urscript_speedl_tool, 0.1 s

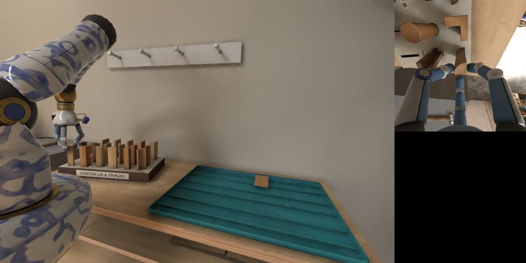R -529 196 791, -3 100 0, -66 -2 -75, 23, tips 0 -22 147, 19 11 147, -13 7 144. Base. Camera 314, 0 15 99, 100 -3 0

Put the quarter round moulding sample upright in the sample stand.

speedl(in_tool([0.000, 0.000, 0.000, 0.00, 0.00, 0.00]), a=5)
rq_move(204)
set_thumb([0.000, 0.000, 0.000])
set_index([0.018, 0.003, 0.008])
set_middle([0.000, 0.000, 0.000])
set_base([0.000, 0.000, 0.00])
